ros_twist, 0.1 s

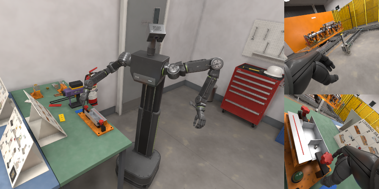R 294 -475 99, -1 -1 -100, 98 18 -1, 42, tips 13 2 104, 13 77 105, 6 37 62, -8 34 55, -18 33 50. L 188 480 224, 37 -16 -91, -76 -61 -20, 18, tips 12 -24 105, 17 -55 105, 3 -54 105, -10 -55 102, -23 -56 92. Base. Camera 1304 507 1009, -80 -35 -49, -44 89 10

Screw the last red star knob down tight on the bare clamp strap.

right_twist: {linear: {x: 0.028, y: 0.051, z: -0.001}, angular: {x: 0.03, y: -0.06, z: 0.47}}
right_gripper: {position: 0.027}
right_thumb: {thumb_x: 0.000, thumb_y: 0.073, thumb_z: 0.000}
right_index: {index_x: 0.000, index_y: -0.069, index_z: 0.002}
right_middle: {middle_x: 0.000, middle_y: -0.003, middle_z: -0.014}
right_ring: {ring_x: 0.000, ring_y: 0.001, ring_z: -0.019}
right_little: {little_x: -0.002, little_y: 0.000, little_z: -0.015}
left_twist: {linear: {x: 0.001, y: 0.005, z: -0.002}, angular: {x: 0.00, y: 0.00, z: 0.00}}
left_gripper: {position: 0.018}
left_thumb: {thumb_x: 0.000, thumb_y: 0.000, thumb_z: 0.000}
left_index: {index_x: 0.000, index_y: 0.000, index_z: 0.000}
left_middle: {middle_x: 0.000, middle_y: 0.000, middle_z: 0.000}
left_ring: {ring_x: 0.000, ring_y: 0.000, ring_z: 0.000}
left_little: {little_x: 0.000, little_y: 0.000, little_z: 0.000}
cmd_vel: {linear: {x: 0.000, y: 0.000}, angular: {z: 0.00}}
